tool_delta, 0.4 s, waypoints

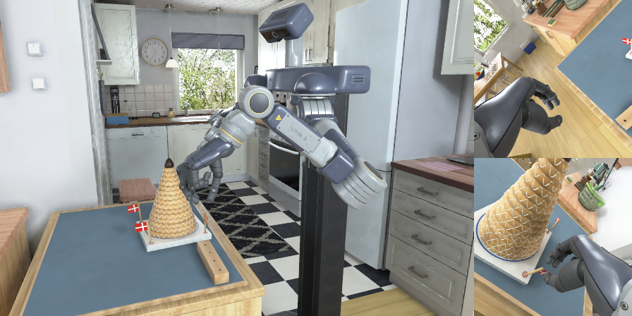R -198 425 1289, -7 100 -2, -90 -7 -43, 16, tips 15 31 125, 23 62 126, 6 63 126, -10 40 66, -21 39 60. L -76 255 733, 0 100 0, 99 0 13, 17, tips 15 -31 125, 24 -63 125, 6 -63 126, -10 -40 66, -21 -39 59. Base. Camera 547, 0 22 97, 100 1 0

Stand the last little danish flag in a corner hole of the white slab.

R461515427505500497517t500488500i500512500m500511500r500500500l500500500 L500500500500500500499t500500500i500501500m500500500r500500500l500500500 B500500500
